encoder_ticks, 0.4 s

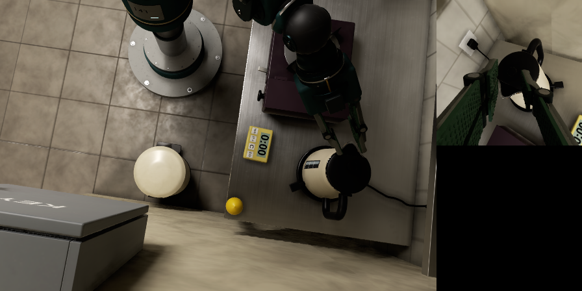R joints -48 6 119 0 43 28, 606 642 343, 49 54 -68, 45 -83 -34, 36. Torso joints 176. Camera 751 362 1136, -11 -1 -99, -15 99 0
1500,2116,3400,2046,2538,2363,36,176

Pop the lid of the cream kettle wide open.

1501,2140,3416,2053,2539,2356,36,176
